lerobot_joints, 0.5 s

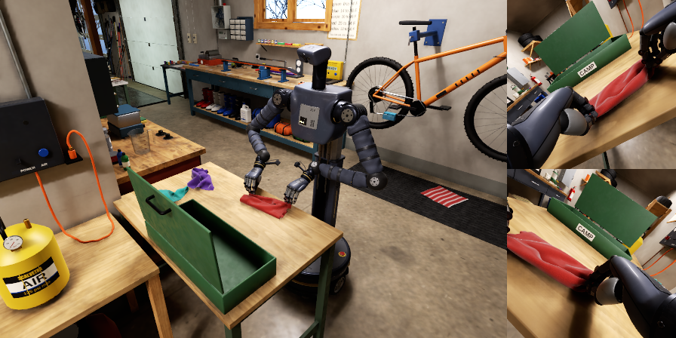R joints 7 46 -57 121 -21 -44 70, 420 -109 37, 33 20 -92, 89 25 37, 0, tips 15 49 121, 21 56 125, 4 55 124, -12 51 122, -28 53 109. L joints 10 39 -76 126 -40 -76 88, 355 81 42, 37 -10 -92, -93 -1 -37, 0, tips 15 -50 120, 20 -56 125, 4 -52 124, -12 -50 121, -28 -52 109. Torso joints 765. Base. Camera 1371 953 926, -59 -66 -46, -74 68 -2
{"right_j1.pos": 6.6, "right_j2.pos": 46.0, "right_j3.pos": -56.6, "right_j4.pos": 120.8, "right_j5.pos": -21.4, "right_j6.pos": -44.3, "right_j7.pos": 70.5, "right_grip.pos": 0, "right_thumb_x.pos": 14.6, "right_thumb_y.pos": 49.0, "right_thumb_z.pos": 120.9, "right_index_x.pos": 21.0, "right_index_y.pos": 55.7, "right_index_z.pos": 125.1, "right_middle_x.pos": 3.8, "right_middle_y.pos": 54.5, "right_middle_z.pos": 123.9, "right_ring_x.pos": -12.3, "right_ring_y.pos": 51.0, "right_ring_z.pos": 121.5, "right_little_x.pos": -28.0, "right_little_y.pos": 53.4, "right_little_z.pos": 109.3, "left_j1.pos": 9.5, "left_j2.pos": 39.0, "left_j3.pos": -76.0, "left_j4.pos": 126.2, "left_j5.pos": -39.7, "left_j6.pos": -75.7, "left_j7.pos": 87.8, "left_grip.pos": 0, "left_thumb_x.pos": 14.5, "left_thumb_y.pos": -50.4, "left_thumb_z.pos": 120.4, "left_index_x.pos": 20.2, "left_index_y.pos": -56.0, "left_index_z.pos": 125.3, "left_middle_x.pos": 4.2, "left_middle_y.pos": -52.0, "left_middle_z.pos": 123.6, "left_ring_x.pos": -12.4, "left_ring_y.pos": -50.4, "left_ring_z.pos": 121.5, "left_little_x.pos": -27.9, "left_little_y.pos": -52.3, "left_little_z.pos": 109.5, "t1.pos": 765.2, "forward.pos": 0.0, "left.pos": 0.0, "turn_left.pos": 0.0}

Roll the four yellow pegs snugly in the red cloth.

{"right_j1.pos": 3.9, "right_j2.pos": 46.5, "right_j3.pos": -56.0, "right_j4.pos": 121.0, "right_j5.pos": -24.6, "right_j6.pos": -42.7, "right_j7.pos": 72.0, "right_grip.pos": 0, "right_thumb_x.pos": 17.2, "right_thumb_y.pos": 58.4, "right_thumb_z.pos": 116.9, "right_index_x.pos": 20.1, "right_index_y.pos": 45.6, "right_index_z.pos": 121.1, "right_middle_x.pos": 4.2, "right_middle_y.pos": 52.7, "right_middle_z.pos": 123.3, "right_ring_x.pos": -12.3, "right_ring_y.pos": 51.2, "right_ring_z.pos": 121.5, "right_little_x.pos": -27.8, "right_little_y.pos": 54.2, "right_little_z.pos": 109.3, "left_j1.pos": 8.3, "left_j2.pos": 39.3, "left_j3.pos": -76.4, "left_j4.pos": 126.9, "left_j5.pos": -39.0, "left_j6.pos": -75.8, "left_j7.pos": 87.5, "left_grip.pos": 0, "left_thumb_x.pos": 17.9, "left_thumb_y.pos": -65.3, "left_thumb_z.pos": 112.9, "left_index_x.pos": 19.6, "left_index_y.pos": -40.5, "left_index_z.pos": 118.8, "left_middle_x.pos": 4.8, "left_middle_y.pos": -48.2, "left_middle_z.pos": 122.1, "left_ring_x.pos": -12.4, "left_ring_y.pos": -50.3, "left_ring_z.pos": 121.5, "left_little_x.pos": -27.8, "left_little_y.pos": -52.3, "left_little_z.pos": 109.5, "t1.pos": 765.2, "forward.pos": 0.0, "left.pos": 0.0, "turn_left.pos": 0.0}
